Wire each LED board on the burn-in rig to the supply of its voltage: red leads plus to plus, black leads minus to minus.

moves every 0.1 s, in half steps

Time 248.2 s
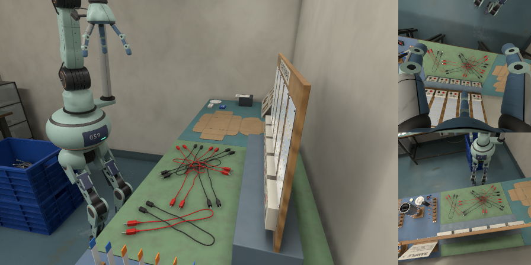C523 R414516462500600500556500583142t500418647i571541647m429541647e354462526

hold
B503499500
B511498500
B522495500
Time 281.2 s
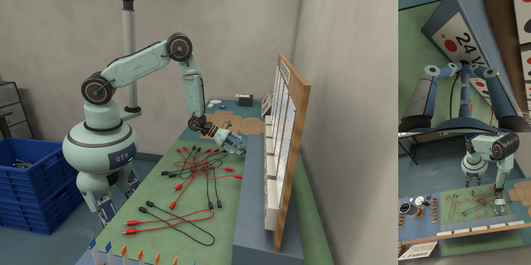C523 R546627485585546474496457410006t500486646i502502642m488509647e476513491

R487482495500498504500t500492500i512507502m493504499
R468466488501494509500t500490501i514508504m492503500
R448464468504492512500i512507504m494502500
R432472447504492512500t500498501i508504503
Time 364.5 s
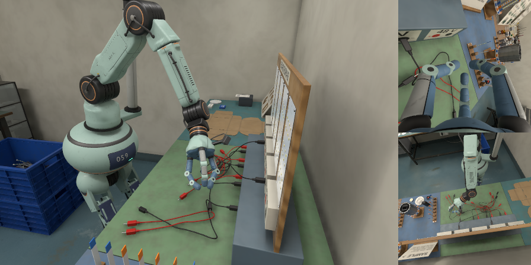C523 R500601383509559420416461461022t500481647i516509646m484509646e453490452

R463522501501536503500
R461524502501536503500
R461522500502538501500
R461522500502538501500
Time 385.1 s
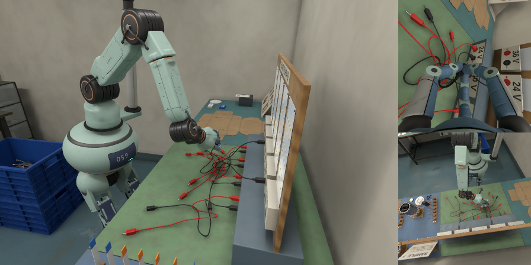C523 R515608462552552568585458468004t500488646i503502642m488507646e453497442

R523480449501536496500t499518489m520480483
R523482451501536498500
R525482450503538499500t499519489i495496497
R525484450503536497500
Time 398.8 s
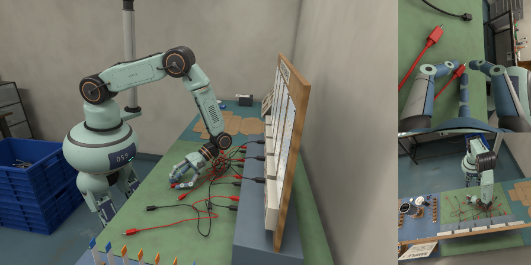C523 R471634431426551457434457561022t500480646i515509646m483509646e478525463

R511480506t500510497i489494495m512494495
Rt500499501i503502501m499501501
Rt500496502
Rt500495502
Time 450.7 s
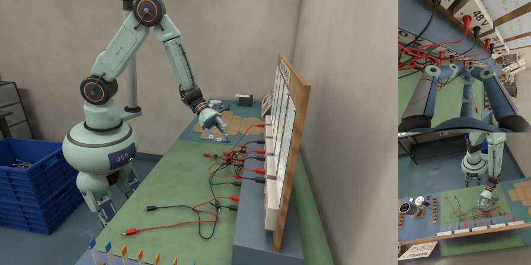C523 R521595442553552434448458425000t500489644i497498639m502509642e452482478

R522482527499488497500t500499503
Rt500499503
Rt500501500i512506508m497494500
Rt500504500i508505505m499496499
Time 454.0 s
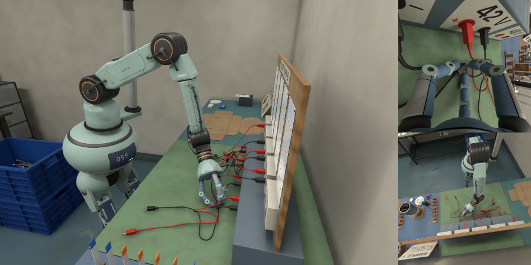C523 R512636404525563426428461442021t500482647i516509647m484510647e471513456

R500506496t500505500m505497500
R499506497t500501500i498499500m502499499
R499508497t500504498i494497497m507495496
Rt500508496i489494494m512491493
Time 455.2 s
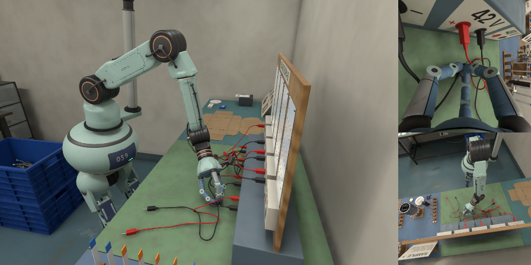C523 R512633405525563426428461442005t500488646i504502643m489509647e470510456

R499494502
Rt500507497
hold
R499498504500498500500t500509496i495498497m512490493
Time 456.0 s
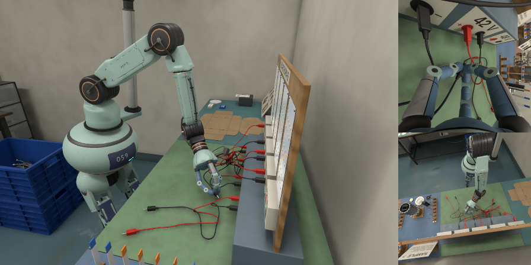C523 R510628411532561428433461437004t500488646i504502642m490509647e467504460

R498430568494476498500t500514493i489494493m519486487
R504426563494478498500t500516491i487493491m521485485
R513426563495478496500t500517490i485492489m523484483
R520430565495478496500t500518490i485491488m524483482
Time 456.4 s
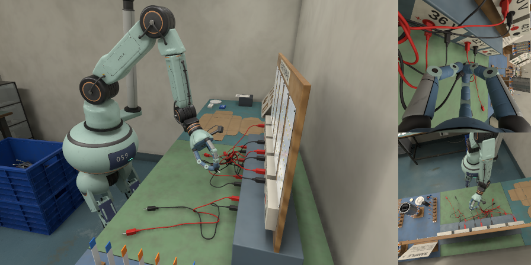C523 R511611428548557433446459426003t500488646i503502642m490509647e459490469

R528436568495476496500
R535442571495476496500t500517490m523483483
R543452574497476497500i486492489
R551460575497476497500t500515492i488493492m520485486
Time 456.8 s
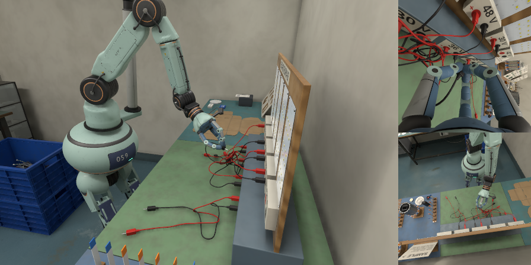C523 R519598444561553441459458419003t500489646i503502642m490509647e452482477

R558472573495478496500t500512493i491495493m517487488
R564482573496478494500t500511494i492495495m516487489
R569492573498476495500
R570500569498474495500t500513493i491495494m517486488
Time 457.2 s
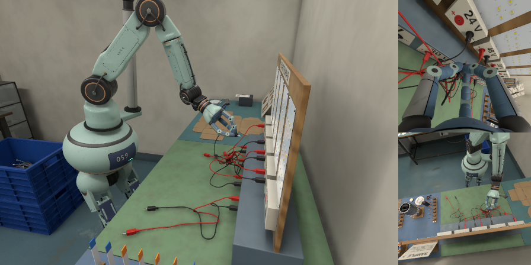C523 R533593461572549451472456415004t500488646i503502643m490509647e453482483

R571506567498474495500t500515492i488494492m520485486
R574510564498476495500t500516491i487493490m522484484
R574514560498476495500t500517490i486492489m522483483
R571518550498476493500
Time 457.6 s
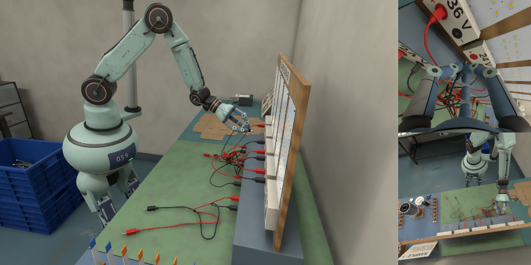C523 R549595475581546463486455412003t500488646i503502642m490509647e460489487

R558516534498476493500
R542512520500476496500
R521506508499484497500
R506504502501494498500
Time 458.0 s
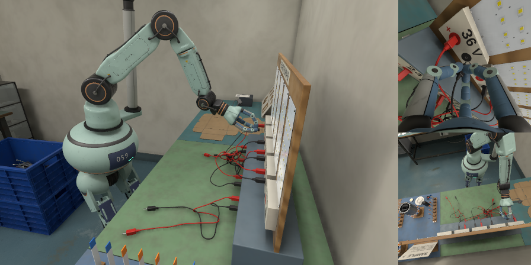C523 R558597481587543475497454411003t500489646i503502642m490509647e464494486

Rt500512494i491495494m517486488
hold
hold
Rm516487489
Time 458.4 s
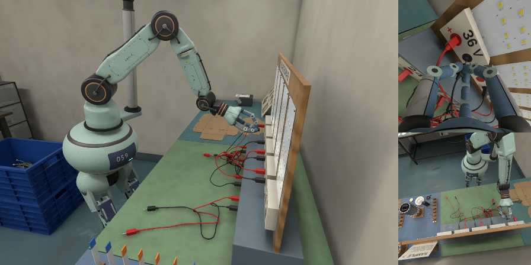C523 R558598481588542476498455411004t500488646i503502642m490509647e464494486

R501498498
Rt500512494i492496495
hold
hold
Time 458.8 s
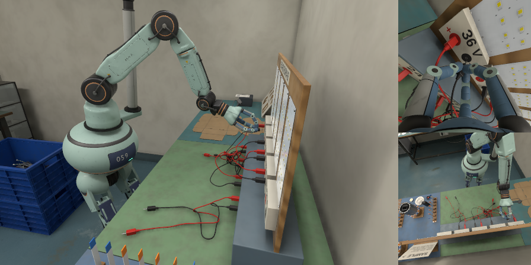C523 R558597481588542476498455411004t500488646i503502643m490509647e464494486

hold
hold
hold
hold
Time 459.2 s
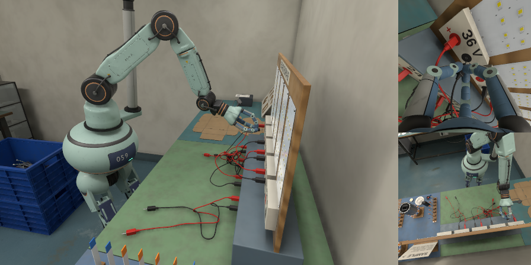C523 R558597481588542476498455411004t500488646i503502643m490509647e464494486

Rm515487490
hold
hold
hold
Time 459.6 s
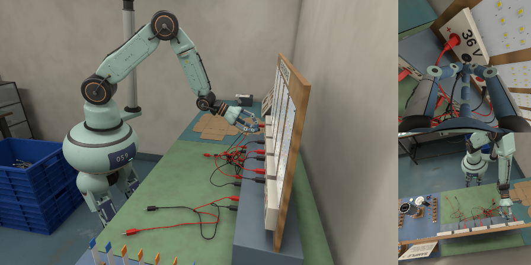C523 R558597481588542476498455411004t500488646i503502643m490509647e464494486

hold
hold
R505498504502504507500t500511494i493496495
R507498509502508511500
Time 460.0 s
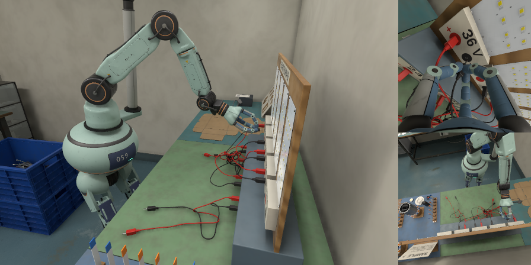C523 R559597481586544475497455411004t500488646i503502643m490509647e464493486

R505498508502506507500t500512494i492496495m516486489
R506500502t500513493i490495493m517485487
R510500497t500516491i487493490m521483484
R515500495i486493490
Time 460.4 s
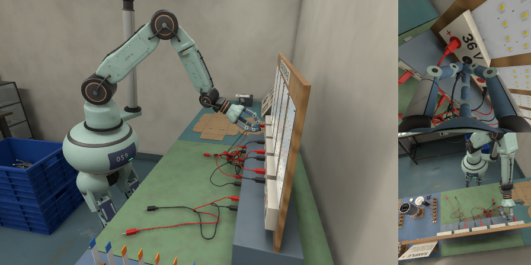C523 R560597482584547473497456410003t500488646i503502642m490509647e464493487

R519502494m522483483
R521504495t500517490i486492489m523482482
R526502493t500520488i484491487m526481479
R528502493t500522487i482490485m529480476
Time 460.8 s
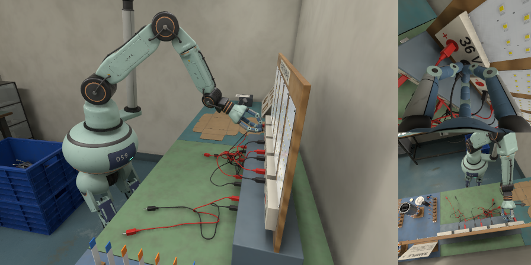C523 R563598481584547473496456410003t500488646i502501641m489508647e465495487

Rt500523486i481490485m530479474
Ri481489484m530480475
R504504500
R497504501
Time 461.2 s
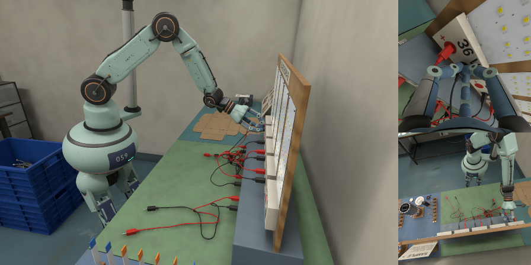C523 R564597481584547473496455411002t500489645i501501641m490509647e465495487

R497504501
Ri480488483
hold
hold
R500504500t500512494i489494492m516488490
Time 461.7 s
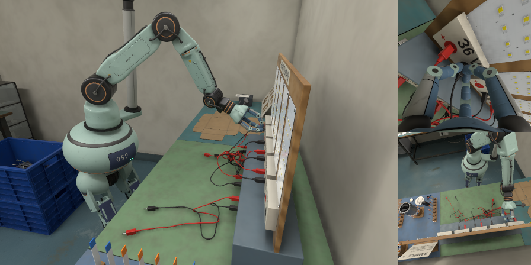C523 R564597481584547473496456411002t500489645i502501641m490509647e465495487

R503504499t500501500i499500500m501500500
R502502501t500498500i502501500m498501500
R497498501t500496499i504502500m497502499
R478486507501504503500t500490500i512507502m492503499
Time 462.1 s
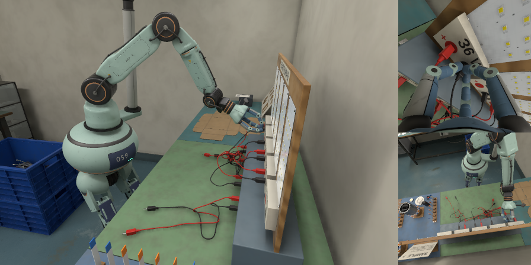C523 R564597481584547473496456410007t500487646i503502641m488511647e465495487

R452472514502508505500t500488500i514508504m491502499
R428470522504510508500t500493501i513507504m493501500
R411482526505512510500i508504503m497499500
R407512527505512510500i505502502
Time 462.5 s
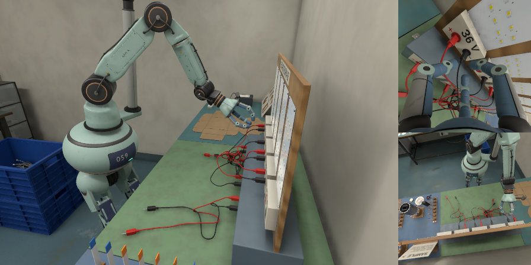C523 R552592484581551470493457410028t500476646i516510645m480513646e456485490

R407542525505514510500t500504500i499500501m504497500
R411558522505514510500t500505498i494496497m507496497
R412562523504514512500t500503500i498499500m503498500
R415562521505514510500t500507498i491495496m509495496
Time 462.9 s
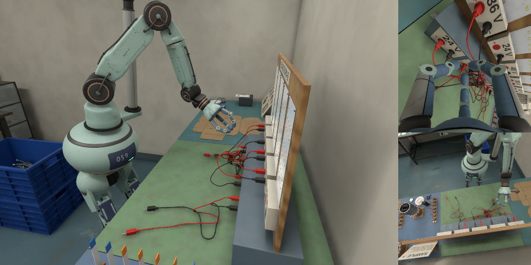C523 R529603490572559464487460409020t500481645i515508645m485509645e455485496

R412562523505514510500t500500502i502501502m499500502
R411560522507514511500t500505498i493496497m507496497
R412558523507512511500t500497501i504502502m496502502
R416556524505512508500
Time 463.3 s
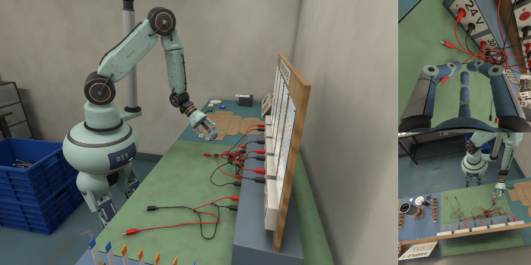C523 R510616495564565460481463409012t500484645i511507644m488507644e458490505

R422552524505512508500
R439546520504510508500
R462536511502506505500
R481520506
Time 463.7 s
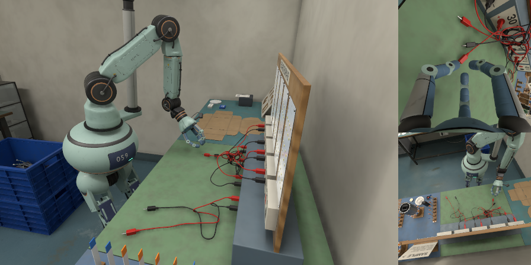C523 R496626499558569457476464410021t500481646i516509646m484509646e460496514

R496506500
hold
hold
R518508486
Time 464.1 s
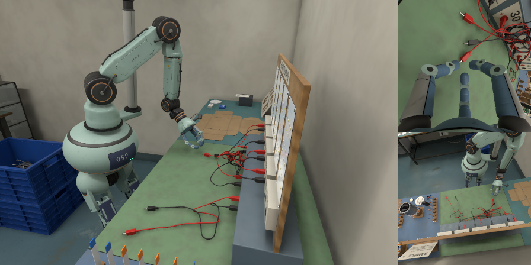C523 R496627498558569458476465410021t500481646i516509646m484509646e461497514

R534518472
R531528473
R522530482
R515524489
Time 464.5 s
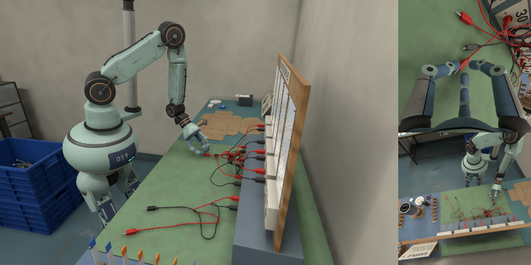C523 R502633493558570457476464410021t500481646i516509646m484509646e466502510

R512518492
R509512493
R507508494t500504500i497498500m504498500
R503506497
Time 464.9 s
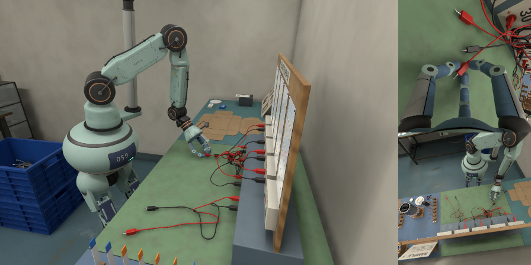C523 R504636492558569457476465410020t500482646i516509646m484509646e469505509

R503504499t500504500i496498500
R500504500t500504500i496498500m504498500
R500506500t500498501m499500500
Rt500499500i499500500m501498499
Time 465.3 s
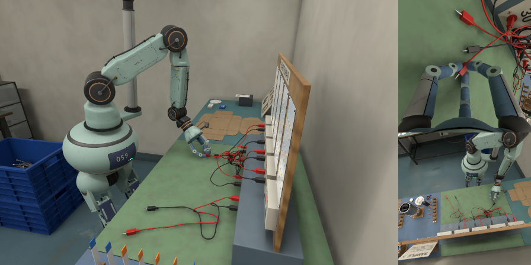C523 R504636492558569458476465410012t500486646i511506646m487509647e469506509

R501506498500500500500t500502498i496498497m506495496
Rt500506497i491495494m511491494
R498504499t500509496i488493492m514490492
R498496499i488493493m513491493
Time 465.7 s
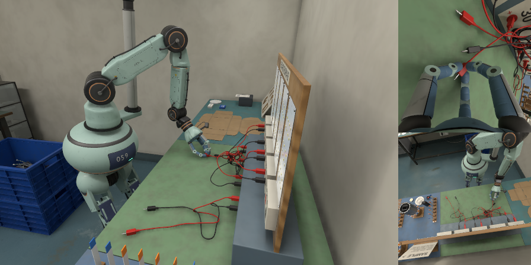C523 R504636492559569458476465409010t500487645i510506645m488508646e469506509

R496488499m512491493
R495478502t500507498i491495495m510493495
R493474506t500506498i493496496m508494496
R496482505i498499499
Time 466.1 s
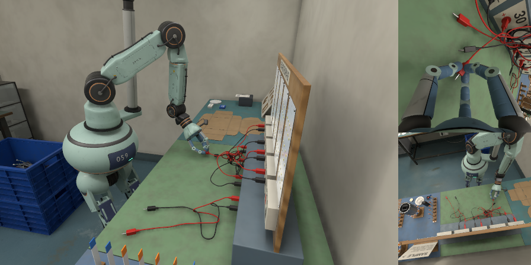C523 R503632493558569458476465409007t500487646i506503643m489508646e467502509

Ri501500501m508492495
R500498500
hold
R500500500
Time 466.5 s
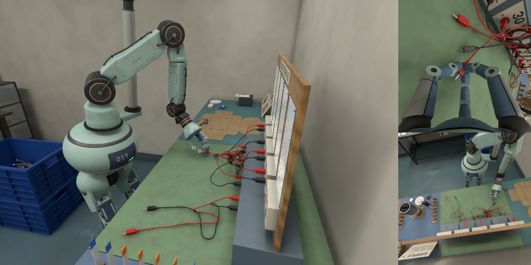C523 R503631493558569458476465409008t500487646i507504644m489508646e466501509

R501500503500502500500t500509495i497498498m510490493
R504496518500516500500t500514492i490495494m516486488
R505492538500530500500t500517490i488493491m519484485
R504492563500536500500i488493492m519483485
